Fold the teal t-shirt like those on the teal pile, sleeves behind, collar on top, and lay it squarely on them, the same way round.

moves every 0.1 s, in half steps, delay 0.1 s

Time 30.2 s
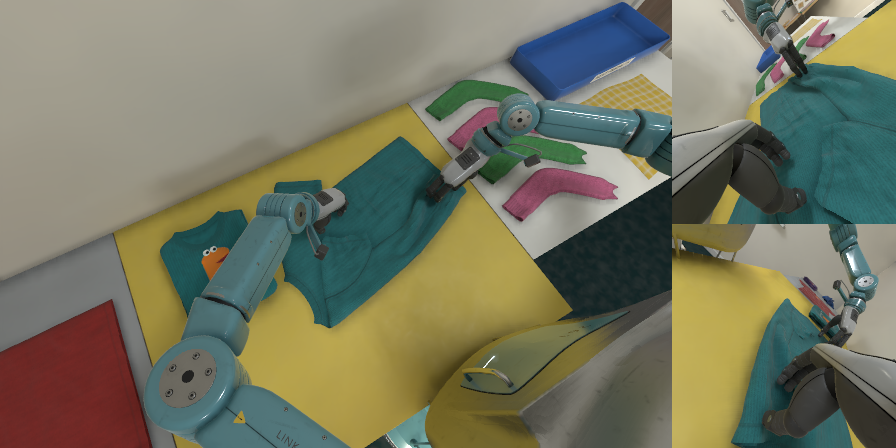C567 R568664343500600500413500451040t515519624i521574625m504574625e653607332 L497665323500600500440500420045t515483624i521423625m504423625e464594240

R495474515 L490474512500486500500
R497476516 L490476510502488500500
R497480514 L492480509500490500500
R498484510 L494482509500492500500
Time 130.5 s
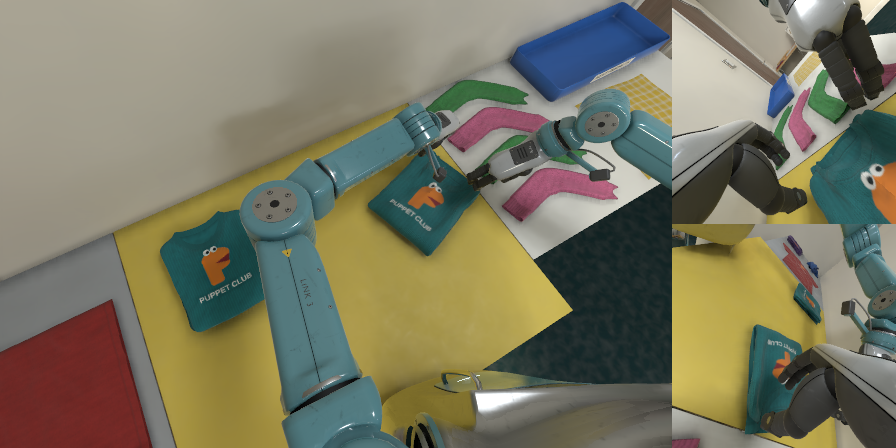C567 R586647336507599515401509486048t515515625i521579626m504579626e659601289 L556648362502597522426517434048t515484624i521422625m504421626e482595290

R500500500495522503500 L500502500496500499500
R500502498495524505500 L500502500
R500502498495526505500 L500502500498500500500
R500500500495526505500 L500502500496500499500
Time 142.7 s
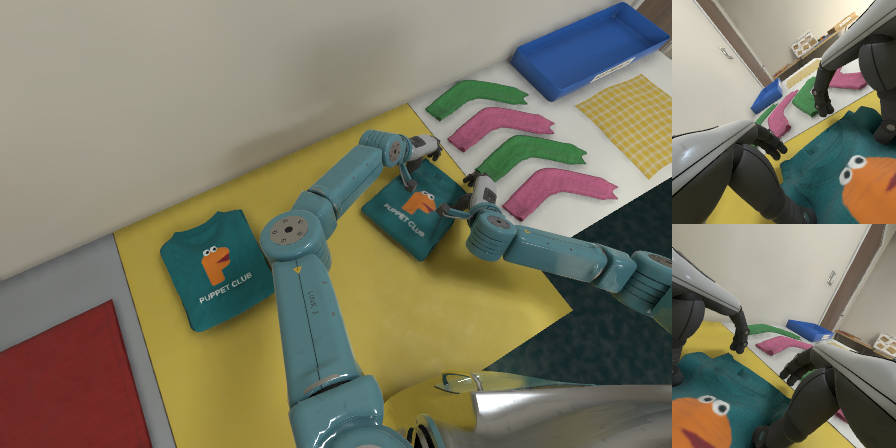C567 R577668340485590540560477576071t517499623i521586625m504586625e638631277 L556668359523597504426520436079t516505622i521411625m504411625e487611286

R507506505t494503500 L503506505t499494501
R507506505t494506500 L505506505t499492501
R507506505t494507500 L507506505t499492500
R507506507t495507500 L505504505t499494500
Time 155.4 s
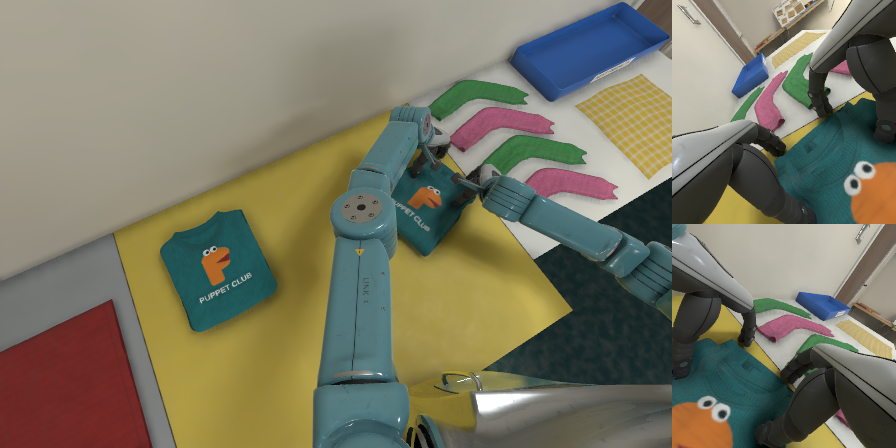C567 R580670344476596514562504578072t515504625i521590625m504591625e639628280 L561671364503599490425495434086t515504625i521403625m504402625e512604292

hold
Rm500501500
Rm501500500 Lt500499499
Lm501501500
Rt499500499
hold
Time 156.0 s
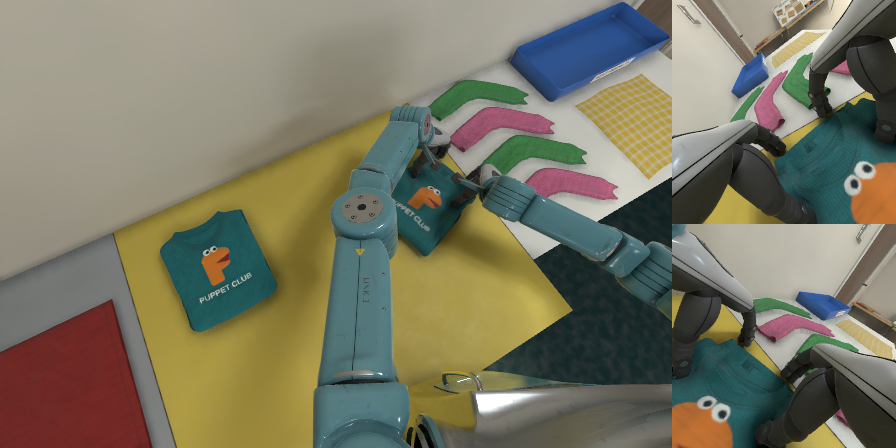C567 R580671344476596514562504578072t515503625i521590625m504591625e639628280 L561671364502599490425495434086t515504624i521403625m504402625e512604292

Rt500501500i500498500 Lt500497500i500501500m500503500
R502504502500500502500t500507500i500494500 L500506500497500504500t500493500i500505500m500506500
R503504505501500506500 L504506501497500506500i500505500
R507506505500500508500i500494500 L506506501499502506500t500493501i500505500m499506501
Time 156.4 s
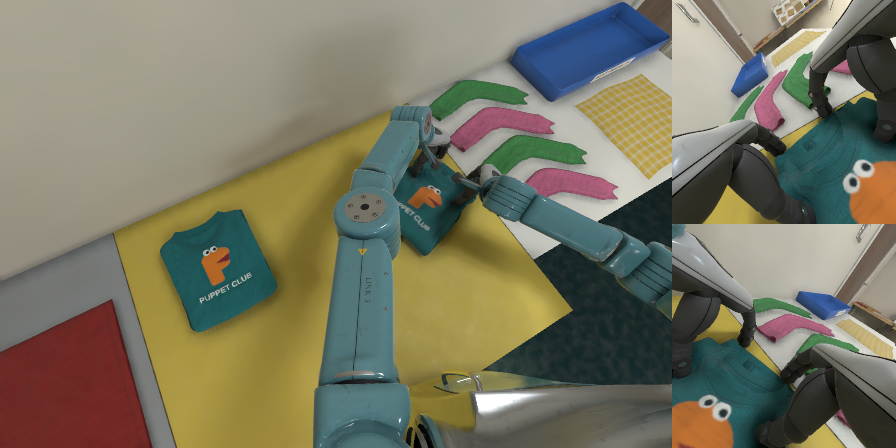C567 R581670344474596514562505578066t515507624i521585625m504590625e640628280 L561671364501599489425493434078t516499624i521407625m504405624e515603292

R507506505501500506500t500506500i500495500 L504508501501502506500t500493501i500505500m500506501
R503506505503500505500t500506500i500495500 L504508501501500506500t500493500i500505500m500506500
R504506503503500505500i500495500 L504508503499500506500t500496500i500505500m500505500
R502506500503500507500t499505500i500495500 L504508501499500506500t500496500i500505500m500505501
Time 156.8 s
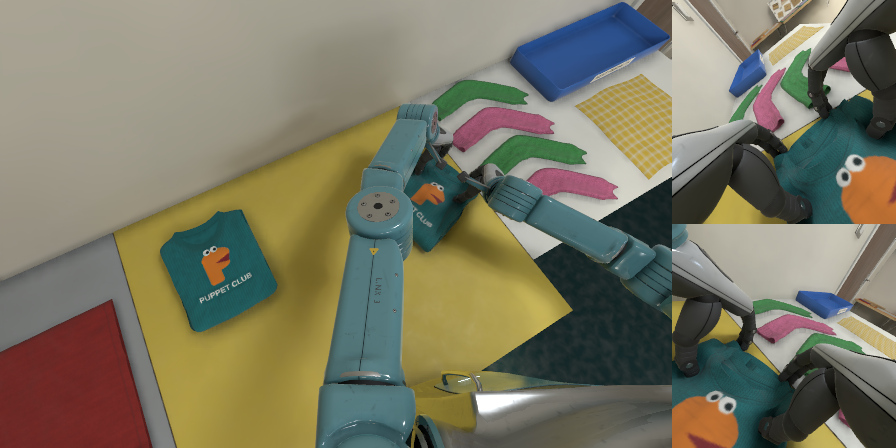C567 R581670345471594516562506578056t516512624i521579625m505588625e642629279 L562671365497599490425492434067t516494624i521413625m504410624e520602292

R500506498503500507500i500495500 L502508500t500495500i500505500m500505501
R496506497501502504500t499504500i500495500 L498508498499500504500i500505500m500505501
R496506497t500504500i500495500 L495508495i500505500
R495506495497500504500i500495500 L493508493497500504500t500495500i500505500m500505500
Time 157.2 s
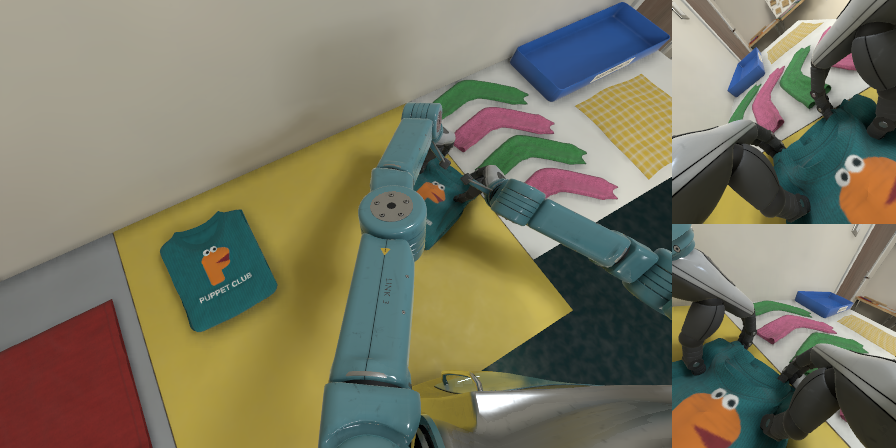C567 R581670344468593518563506578051t515515624i521573625m505590625e643630278 L562671365495599491425490434059t515491624i521419625m504414625e520602292

R495506495t500504500i500495500 L491508494i500505500m500505500
R495508495495498503500t500504500i500495500 L491508494495500503500t500496500i500505500
R493508495i500495500 L491508494495500503500t500496500i500505500m500504501
R493508493495500503500t500503500i500495500m499499501 L493508495495500503500t500496500i500505500m500504501
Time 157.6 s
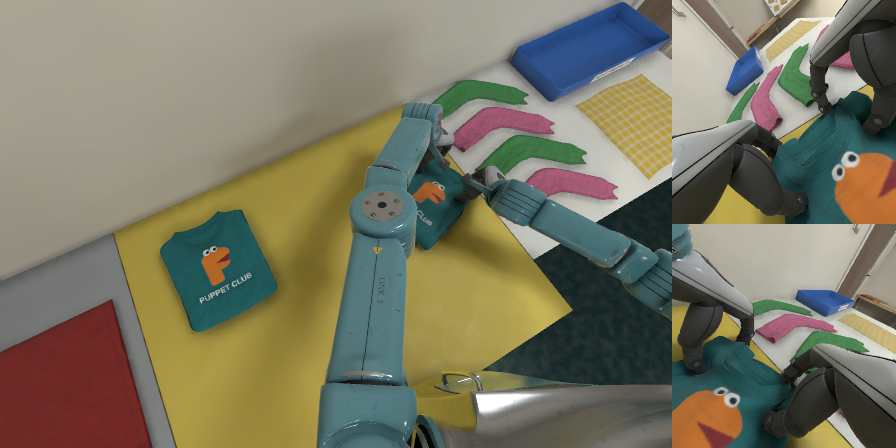C567 R581670343467593517562508578046t516519624i521567625m505593625e643630277 L561671364493599490425488435050t515486624i521425625m504418625e518602292

R491508492495500503500t500503500i500495500m499499501 L491508494495500503500t500496500i500505500m500504501
R491510492493500503500i500495500m499499501 L491508492495500505500t500496500i500505500m500504501
R491510492493498505500t499503500i500494500m499499500 L491508492t500496500i500505500m500504501
R491510492493498507500i500494500m499499501 L491508494495500505500t500496500i500505500m500504501
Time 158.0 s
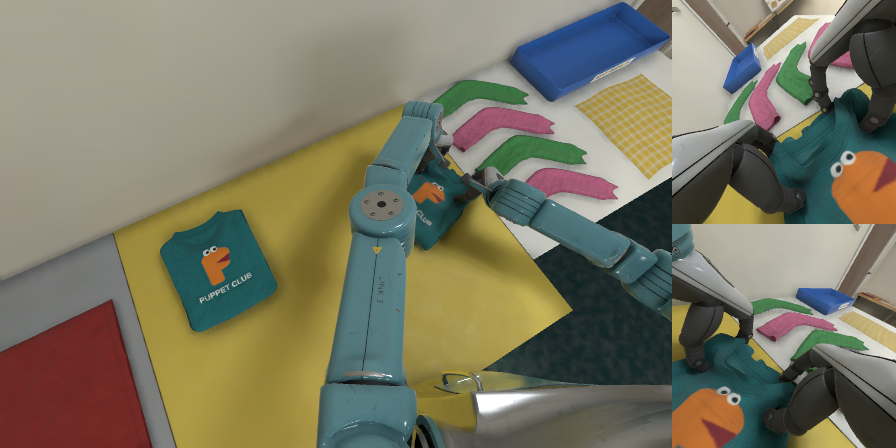C567 R580670343466593515562510578043t515522624i521561626m505598624e643630277 L560671363491599488426486435040t515482624i521430625m504423625e517601292

R491510492491500506500t500503500i500494500m499498501 L491508494t500496500i500505500m500504500
R491512492491500506500t500503500i500494499m499498501 L491508494t500496500i500505500m500504500
R491512492491498506500i500493499m499498501 L491508494t500496500i500505500m500504500
R492514490t500503500i500494500 L491506494t500496500i500506500m500504501
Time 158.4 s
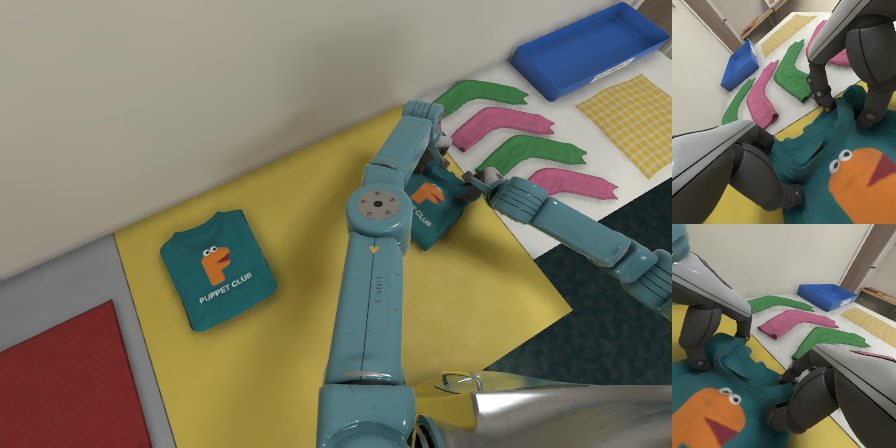C567 R579669341464592512562514577039t515525624i521554626m505604624e643630277 L559671362490599487426483435029t515477624i521437626m504429624e515601292

R492514490i500495500m499497501 L493504495t500496500i500506500m500503501
R491514492t500503500i500494498 L493504495t500496500i500506500m500504501
Rt500503500m498496502 L493504497t500496500i500507499m500504500
L493504497t499495500i500507499m500505500
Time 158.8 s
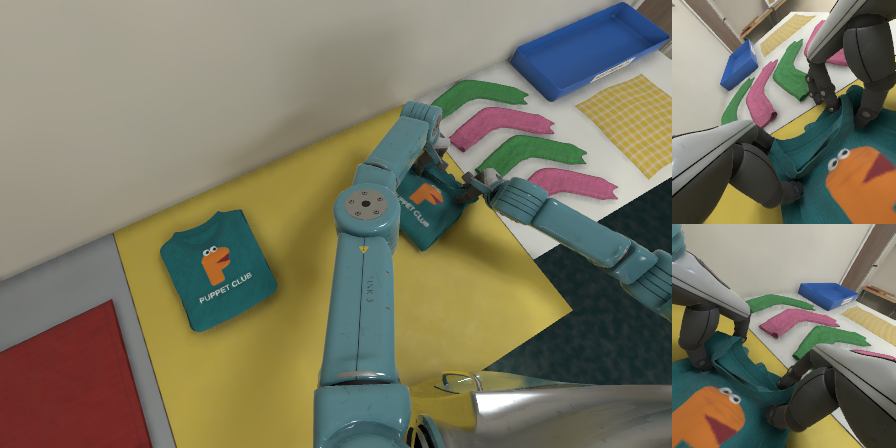C567 R578669341464592513562514577036t515526624i522549625m506606623e642630277 L558671361490599486426483435020t516473624i521442626m504433625e511602292

Rt500504500m498496502 L493504497t499495500i500507500m500505500
Rt500504500 L493502497t500495500i500506500m500505500
Rt500505500 Lt500494500i500508499m500505500
Ri499497500m499496502 Lt500497499i500504498m500505500
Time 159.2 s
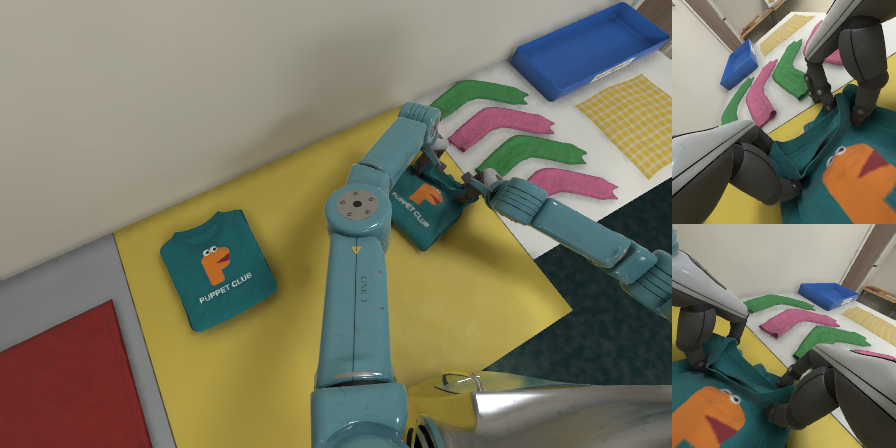C567 R578669341464592513562514577035t515528625i522549625m505607624e642630277 L557670360490598486426483435014t515472625i521445627m504439625e509602292

Rt500505500i499501501 Lm500505500
Rt500506499i499501500 Lm500506500
Rt500507499 Lm500506499
Rt500507499m499496501 L498504502m500506499
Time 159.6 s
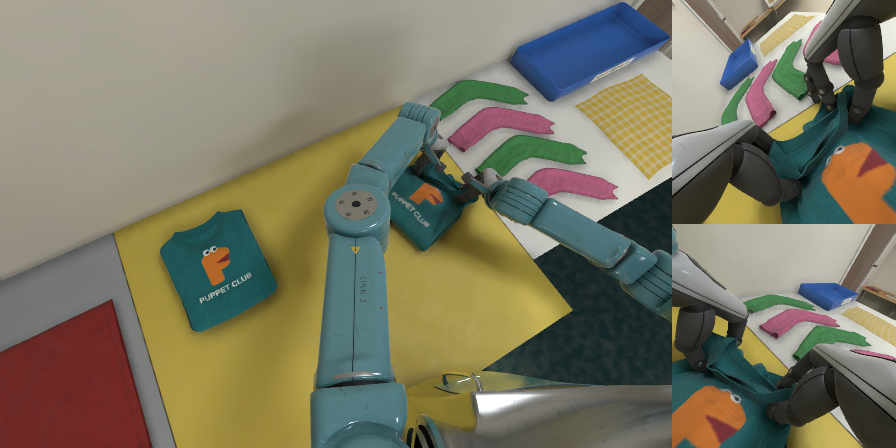C567 R578669341464592513562514577033t515530625i521550625m505607624e642630277 L557671360490598486426483435011t515472625i521445626m504445626e509602292

Rt500504499i500497499 Lt500498500m500506500
Rt501509497i500494498m499494502 Lm500505500
Ri500494498 Lt500496499
Lt501485496i499510496m501504497
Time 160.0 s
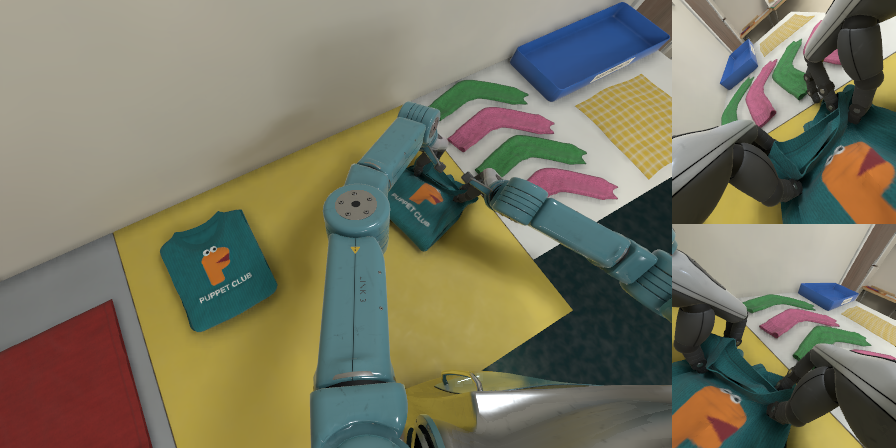C567 R578669341464592512562514577032t515531625i522549625m505607624e642630277 L557671360490598486426483435009t515472625i521446626m504450626e509602292

Lt502475493i498516494m501507496
Lt503470490i498519492m501509495
hold
Lt503472489i499519492m501510495
Lt503471489
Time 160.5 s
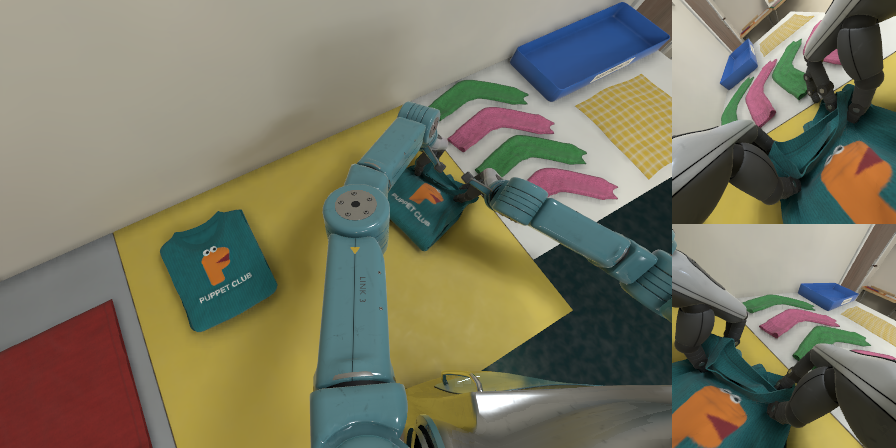C567 R578669341464592513562514577031t515531625i522549625m505607624e642630277 L557671360489598486426483435005t515469625i521448626m505450626e508602292

hold
Li498519491
Lm499511494
Li498519491
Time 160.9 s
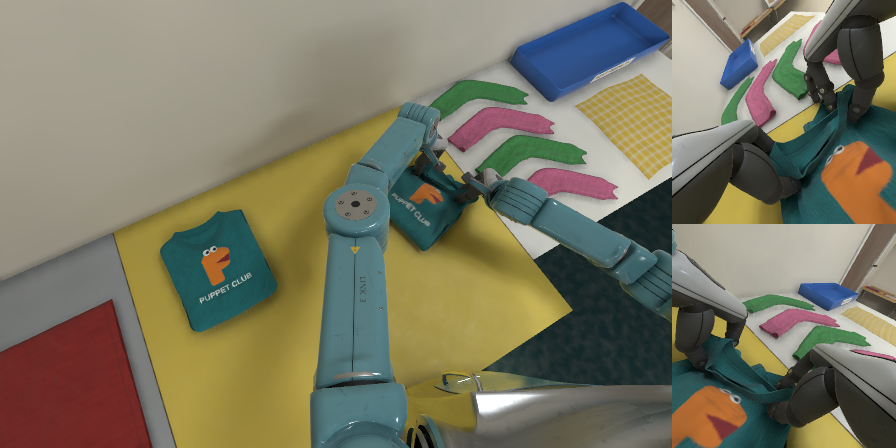C567 R578669341464592513562514577031t515531625i522549625m505607624e642630277 L557671360490598486426483435005t515470625i521449626m508450626e508602292

hold
Lm497510495
hold
hold
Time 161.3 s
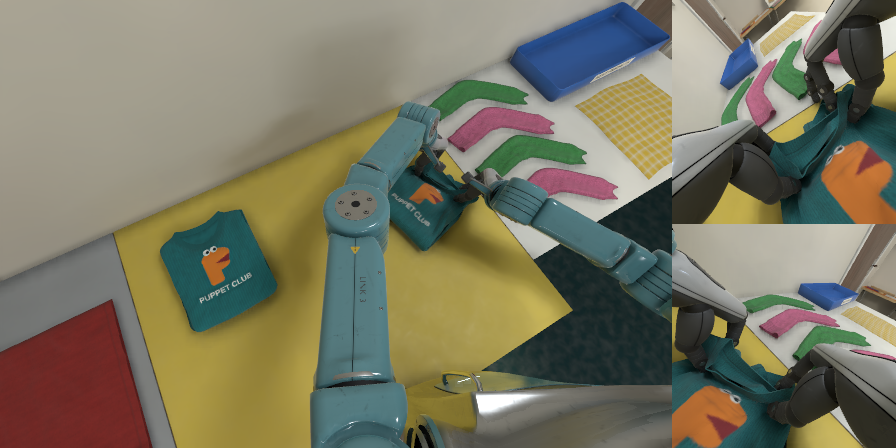C567 R578669341464592513562514577031t515531625i522549625m505607624e642630277 L557671360489598486426483435005t515470625i521449626m506450626e509602292

hold
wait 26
R495510495498500502500
R495506495502500498500
R495504495507498495500e500498502
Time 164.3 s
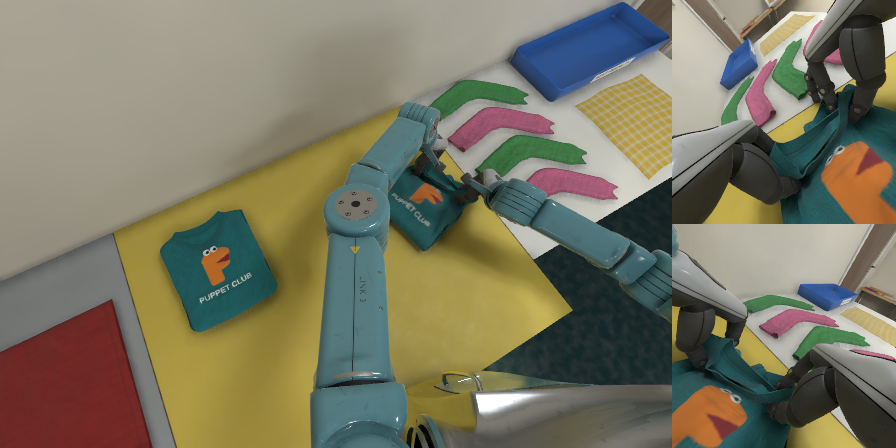C567 R578669341466593515562511577031t515531625i522549625m505607625e642631277 L557671360490598486426483435005t515470625i521449626m506450626e508602293

R495502495507498493500m499493501
R496502497505500495500
R498502500503500496500t501509498i499494498
Rt501510497i499493497m500499500
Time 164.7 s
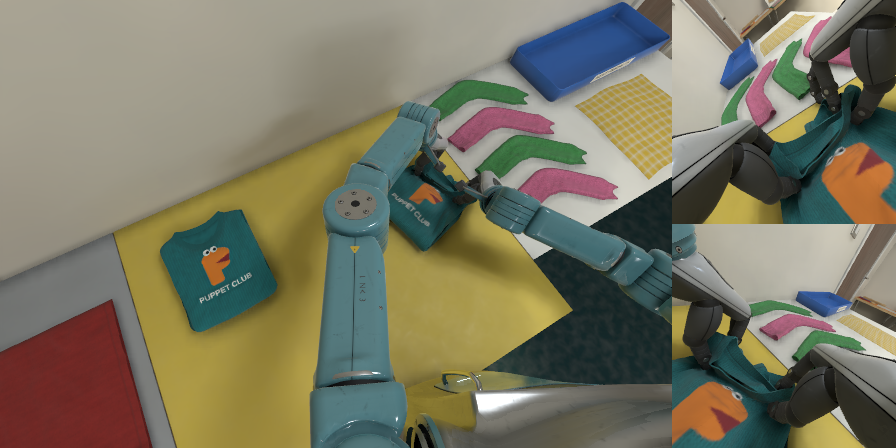C567 R578669340469593518562506578028t515532624i522549625m504601625e642630277 L557671360490598486426483435005t515470625i521449626m506450626e508602292

Rt501511497i498492497m500499500
R500504500t501512497
Rt501512496i498490496m500498500
Rt502513496
R500506502t502514495i499489495m500498500
Rt502515495i499488495
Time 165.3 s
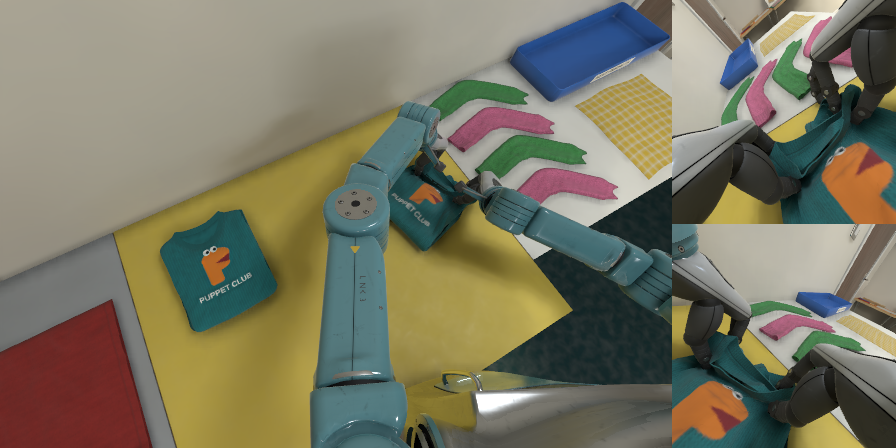C567 R578670340469593518562505578026t515533624i521550625m504598625e642630277 L557671360490598486426483435005t515470625i521449626m506450626e509602292

Rt502516495m500498501
Rt502517494i498487494
R502504500500500502500t502518494i496486494m500498500
Rt502519494m500497500
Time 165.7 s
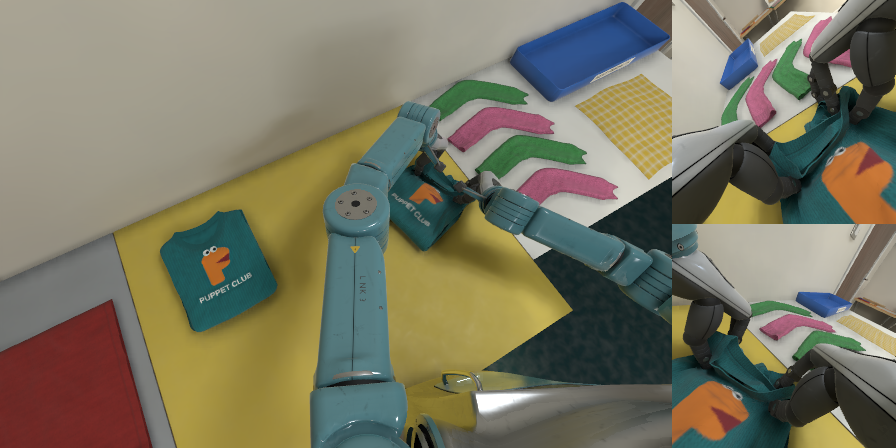C567 R578670340468593518562506578022t514536623i526548625m505597626e642631277 L557671360490598486426483435005t515470625i521449626m506450626e509602292

R500506500498500502500i494486494
Rt503519493i493486494m500497500
Rt504520492m500496500
Rt505521492i494485493
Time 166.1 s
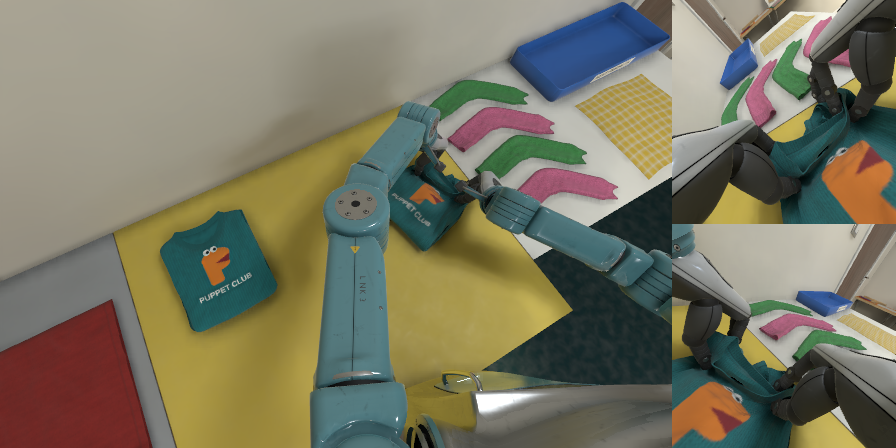C567 R577670340468593518562506578019t511537623i522548625m505594626e642631277 L557671360490598486426483435005t515470625i521449626m506450626e509602292

Rt506522491i496483492m499496500
Rt507524491i497482491m499496500
Rt507524490i498481490
hold
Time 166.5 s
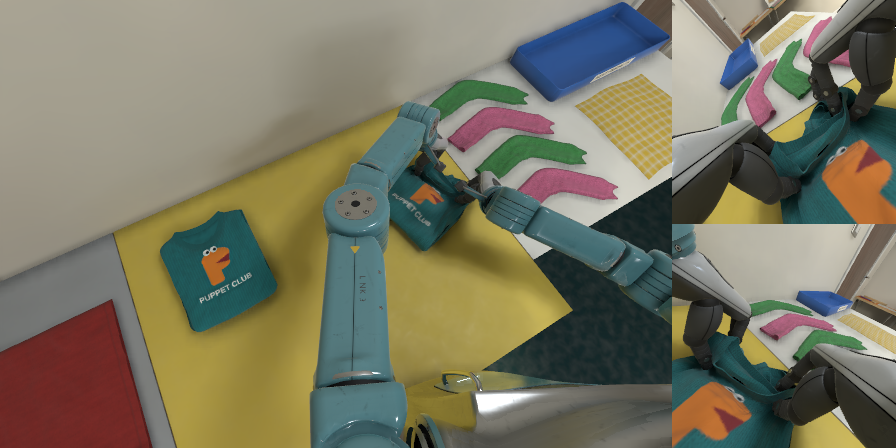C567 R577670340468593518562507578017t511538623i522550626m504591625e642631277 L557671360490598486426483435005t515470625i521449626m506450626e509602292

Rt507523490i497480490
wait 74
R502504500502500498500
R500502500505500495500t508530486i496475487m500495500
R500502500505500495500t508531485i496474486
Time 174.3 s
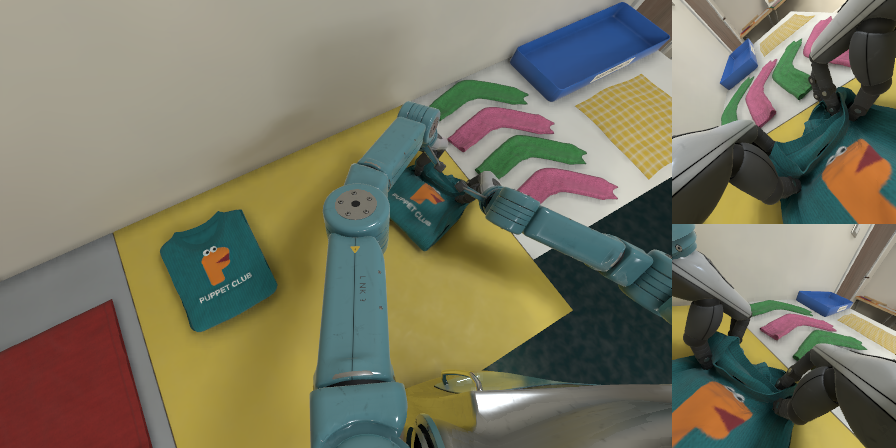C567 R577670340468593519562505578016t511539623i522550626m504590625e642631277 L557671360490598486426483435005t515470625i521449626m506450626e509602292

R500502500503500496500t508531485m500496500
R502502500t509531484i496473485m500497499
R502502500500500498500
Rt509531484m500498500
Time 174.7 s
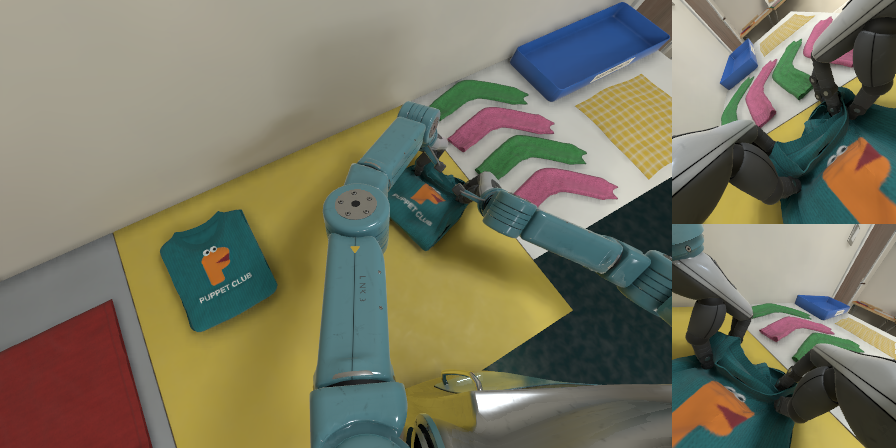C567 R577670340471593521562502578011t510542622i522551626m504585625e641631277 L557671360490598486426483435005t515470625i521449626m506450626e509602292

hold
Rt509531484
Rm500498500
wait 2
R502504500t511529485
hold
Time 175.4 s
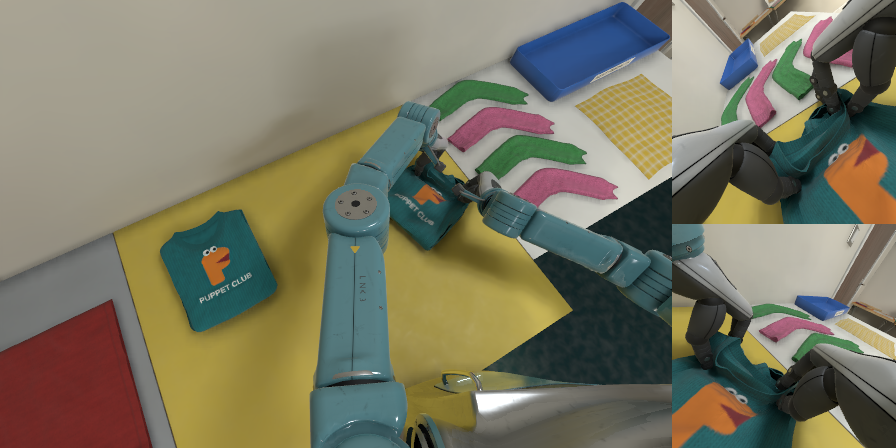C567 R577670340471593521562502578006t508546622i522552626m504583625e641631277 L557671360490598486426483435005t515470625i521449626m506450626e509602292

hold
R502504500
hold
Rm500499500
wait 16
Rt512532481i495469483m500497499
R502502500t512533480i495469482
Ri495468482
Rt513531482m500498500
Rt514527484i495471483 Li498519491
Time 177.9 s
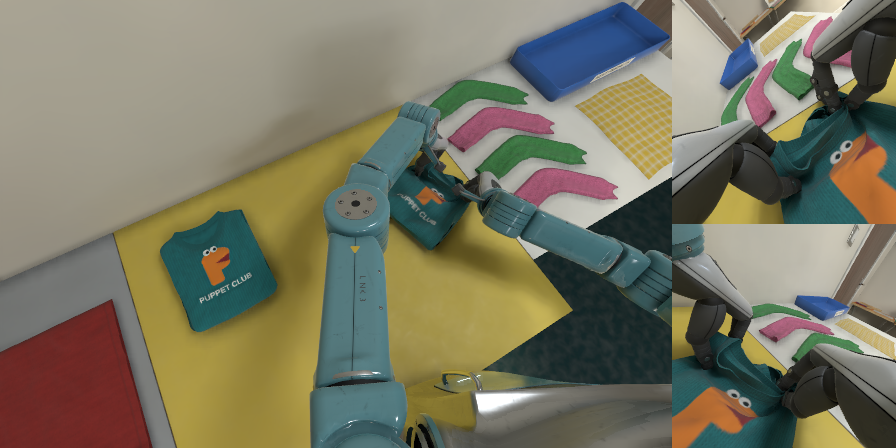C567 R577670340471593521562502578000t505557616i521546624m504580624e641631277 L557671360490598486426483435005t516470625i521449626m506450626e509602292

Rm500498500
Rt514521488m500498500
Lm499510494
Rm500498499
Rt515521487
Rm500498499
hold
hold
hold
hold
hold
hold
hold
Ri496476485
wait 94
R500498498 L496498501
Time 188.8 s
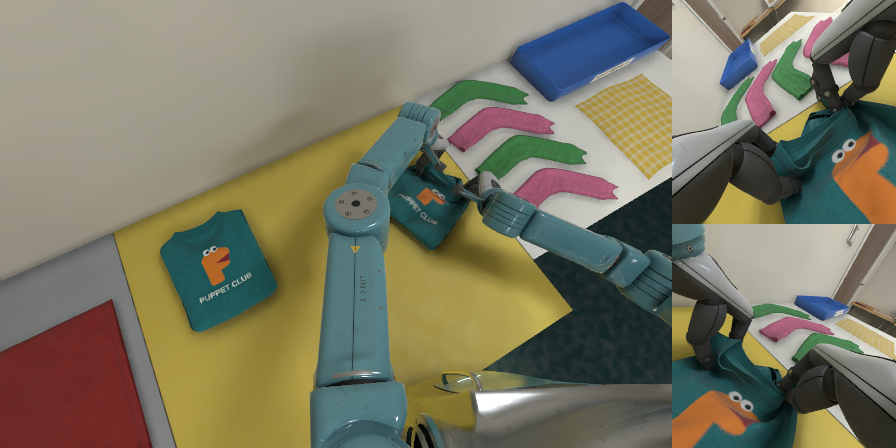C567 R577670340471593521563502578000t505559616i521544624m504579624e641631277 L557671360490598486426483435005t516470625i521449626m506451626e509602292

R500492498502498498500 L496492501
R500484498 L494486501502498498500
R500480498502498498500 L494480499
R498476498502498498500 L494476499504498499500e469484504
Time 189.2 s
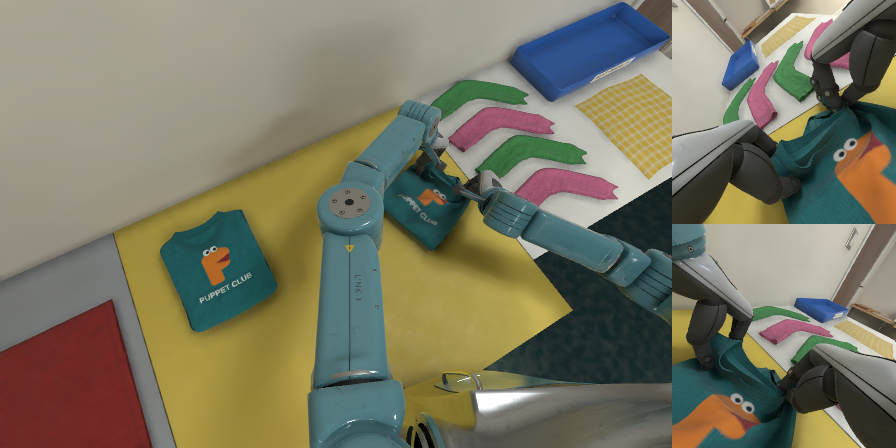C567 R577667340471593522562500578000t505560616i521544623m504578624e641630278 L557668359490599486426484434005t516470625i521449626m506451626e505601293

R499474496503498496500 L496474499505498497500e471484505
R501474496 L494474499e473486501
R498476498503498496500 L494476499503500496500e477488502
R500480498 L496480499
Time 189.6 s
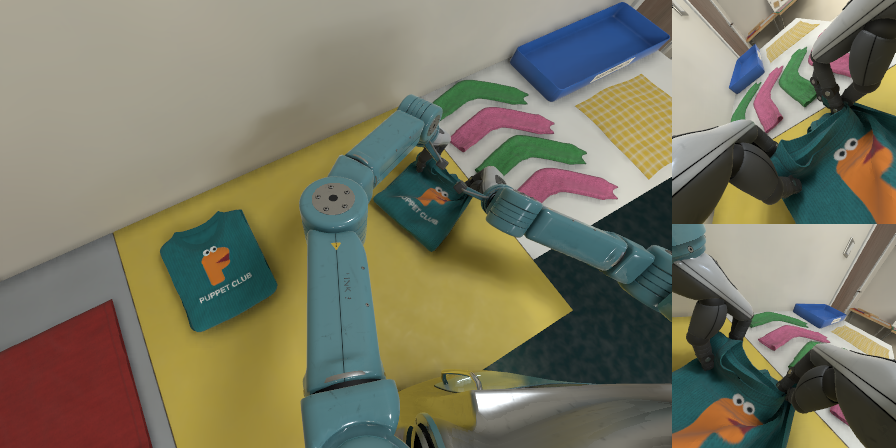C567 R577662340473593524561498579000t505560616i521543623m504578624e641629279 L556663359492599488426487434005t516470625i521449626m506451626e499598293

R500484498 L496486501502500498500
hold
L498496502
hold
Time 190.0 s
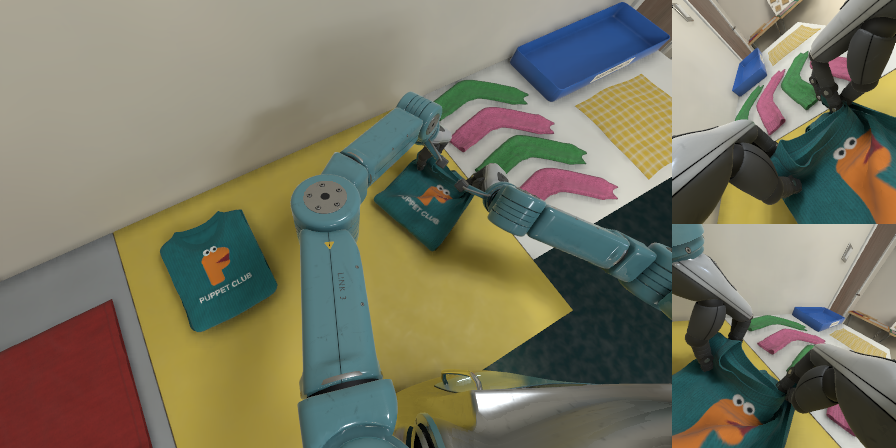C567 R577660340474593524561497579000t505560615i521543623m504578624e641628279 L556661358493599489426488433005t516470625i521449626m506451626e498597293

hold
R498494500502498498500 L496492501502498500500
R498488500502496498500 L494486501502496498500
R498480500502494498500 L490482500502494498500
R498476500505494497500 L488478500505494497500
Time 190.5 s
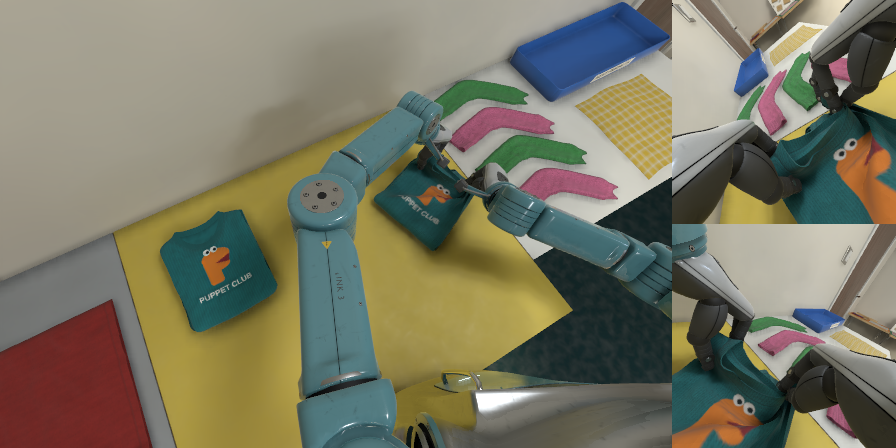C567 R576659340474593524560496580000t505561615i521543623m504578624e641628280 L555660358494599490428489432005t516470625i521449626m506451626e495596293

R498472500505492497500e506486511 L488472498505492497500
R496470501505490497500e508482514 L486468497505492497500
R498468502505490497500t514519488 L486466497505492497500
R498466502505490495500 L487466495507490495500
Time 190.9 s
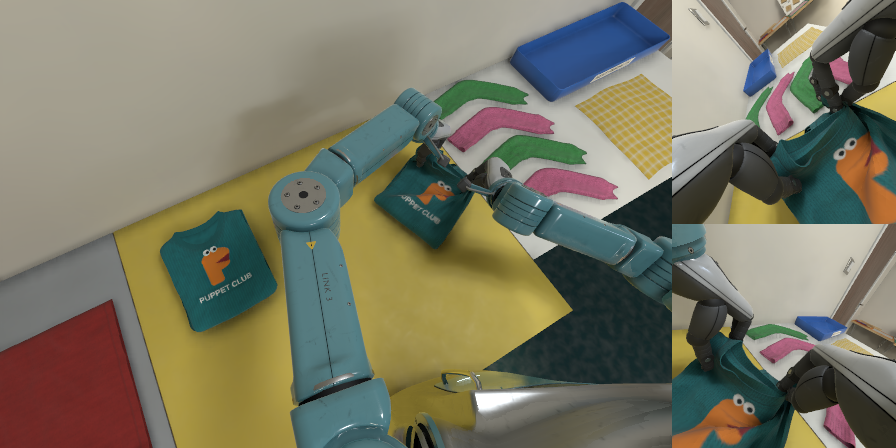C567 R575653340475593526555492583000t505561615i521543623m504578624e642625282 L554654357496600492431492428005t516470625i521449626m506451626e488593292

R496466501505492495500 L487466495507490495500
R496468501505492497500 L486468497505492497500
R498470500505492497500 L488472498505492497500
R500474500505492497500 L490474498505492497500
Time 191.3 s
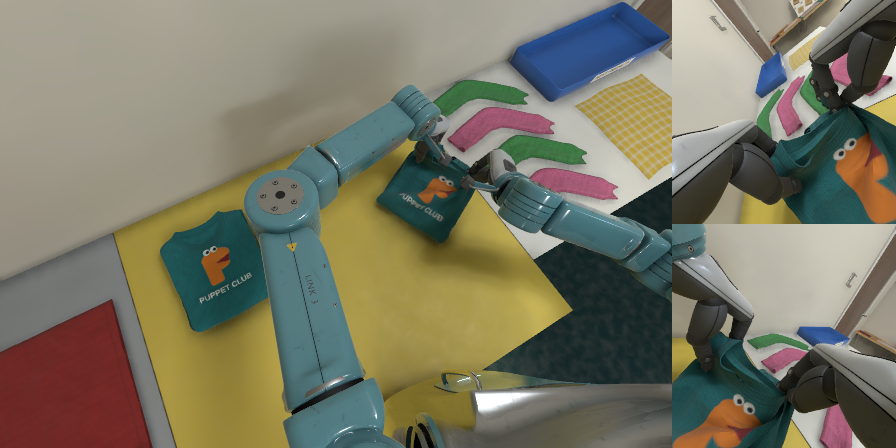C567 R574647340476593528550488586000t505561615i521543623m504578624e642623284 L551648356500600496436497423005t515470625i521449626m506451626e483591291

R500478502505494497500 L490478498505494497500
R500482502502496498500 L492482500502496498500
R500490500
R500496498500498500500
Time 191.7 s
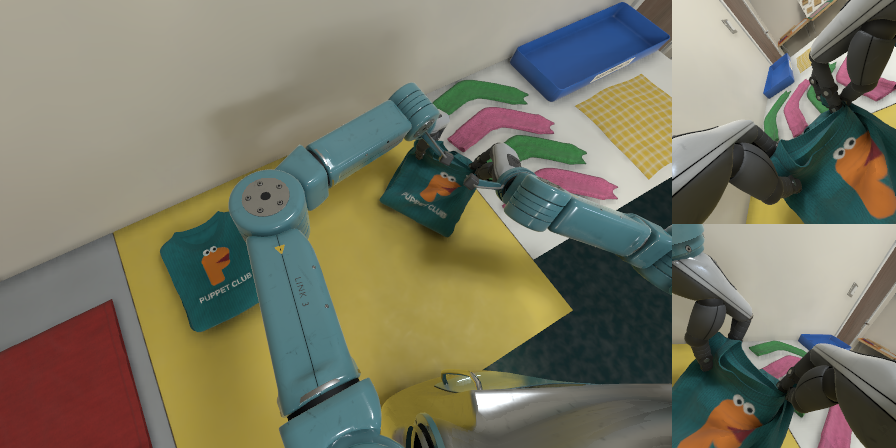C567 R574643341476593529546485587000t505561615i521543623m504578624e642621285 L550644356501600498439500421005t515470625i521449626m506451626e480589290

hold
hold
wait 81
R502494500502498500500 L496494499502498498500
R502488500502496498500 L494488499504496499500
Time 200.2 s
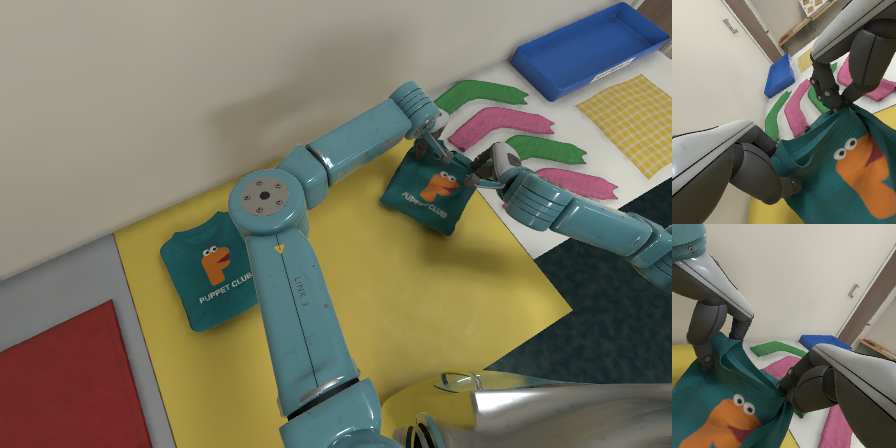C567 R574642340476593529545484588000t505561615i521543623m504578624e642621285 L550643356502600499439500421005t515470625i521449626m506450626e480589290

R502484500504494499500 L494484499504494499500
R502482500504492499500 L493482497504492499500
R500478500505490497500 L493478497504490499500
R500474500505490497500 L491474494507490497500
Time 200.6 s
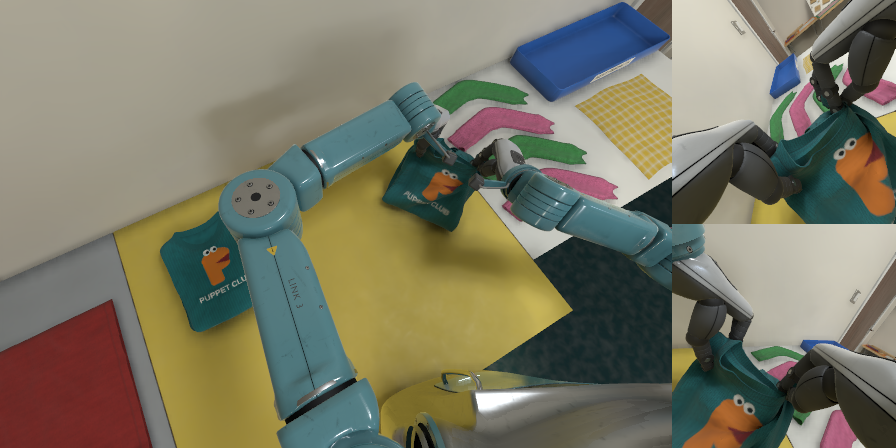C567 R574638341476592530540481590000t505561615i521543623m504578624e644620286 L549639355503600502444503417005t515470625i521449626m506450626e477588289

R502472500507490497500e515482507 L491472494507490497500e479484492
R502472500507488497500 L489472492507488497500e479482492
R500470500509486498500 L490470490507488497500
R500470500509486496500 L490470490509486498500
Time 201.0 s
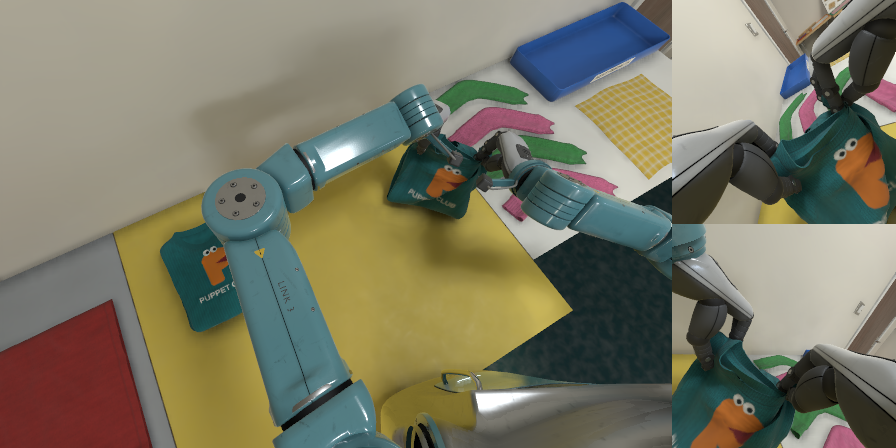C567 R573633341475591533531475592000t505561615i521543623m504578624e646617287 L548634353505600507451509413005t515470625i521449626m506450626e473585288

R502468500509486496500 L490468490509486496500
R502468500507486495500 L490470488509486496500
R500468500509486498500 L488470488509484498500
R500472500509484498500 L490472488509484498500
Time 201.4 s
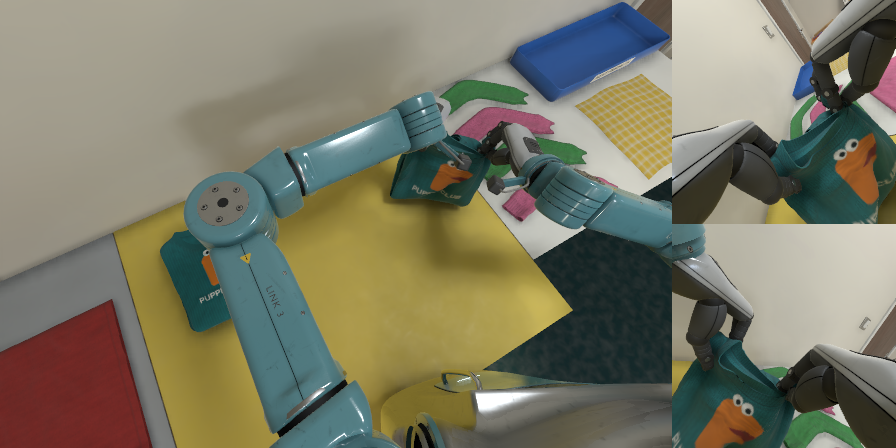C567 R573627341474590536522469593000t505561615i521543623m504578624e649614288 L546627350507599514461515409005t515470625i521449626m506450626e470584286

R502472500509484498500 L490472486509484498500
R502472498509484498500 L490474486508484500500
R502474498509482498500 L490476486508482500500
R500476498508482500500e527482499 L491476484508482500500
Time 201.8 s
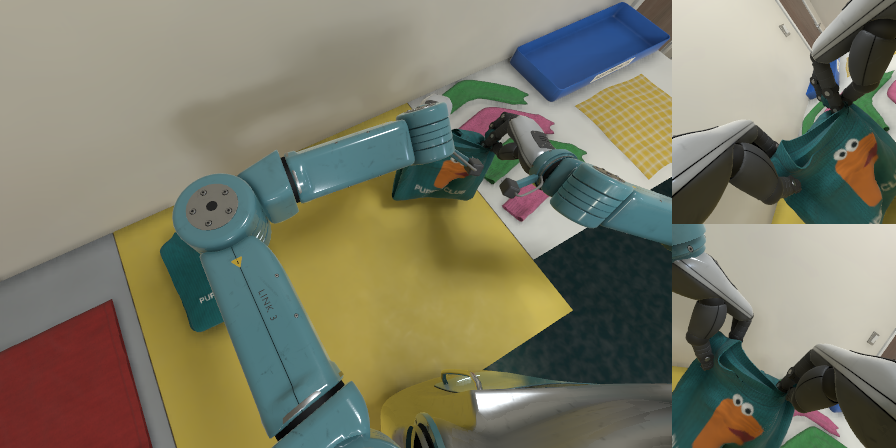C567 R573622341471588538510464593000t505561615i521542623m504578624e653612287 L545623347506598520472521406005t515469625i521449626m506450626e468583285

R500476500506484499500 L491478484506482499500
R500478500506484499500 L491478484506484499500
R502480498508484500500 L493480484506484499500
R502482498506486499500 L493482484506486499500
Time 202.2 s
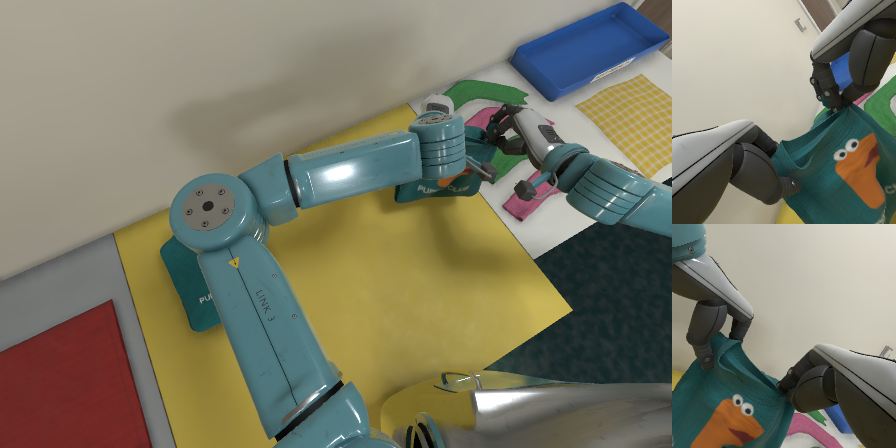C567 R572618341467586538501460591000t505561615i521542623m504578624e657609287 L544619344504597524482525405005t515469625i521449626m507450626e468582285

R500484500506486499500 L494484487506486501500t503470489e504488503
R500486500506488499500 L492486488506488501500
R502488498504490499500 L494488489506490499500
R502488498504490499500 L494490489504490499500
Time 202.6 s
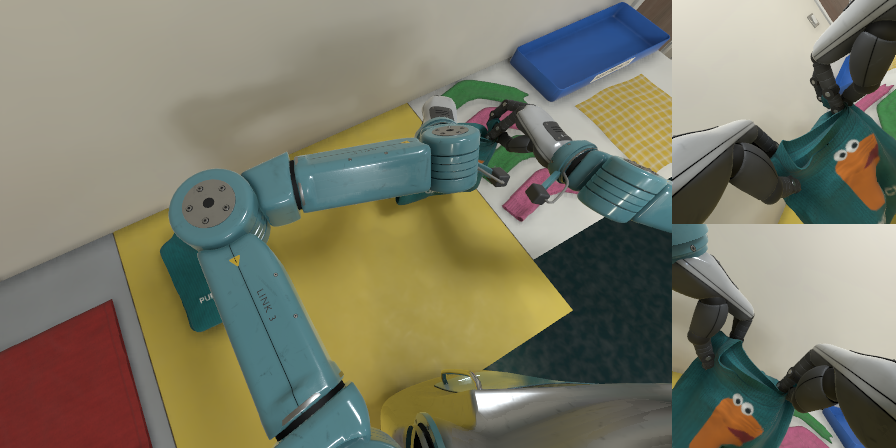C567 R572615340465585538492456590000t505561615i521542623m504578624e660608286 L543616341503596529491529405005t514469625i521449626m507450626e468581285

R502490500504492501500 L496494491504492501500
R502492500502494500500 L497494493504494501500
L496496497502496500500
hold
